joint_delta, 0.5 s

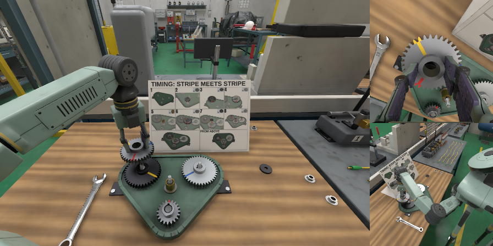R joints -94 112 74 105 65 99 -61, 588 266 126, 0 1 -100, 70 -71 0, 47. Torso joints 587. Base. Camera 243 20 484, 80 18 -57, 22 -98 0

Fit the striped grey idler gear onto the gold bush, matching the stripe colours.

R492488386676424514281490
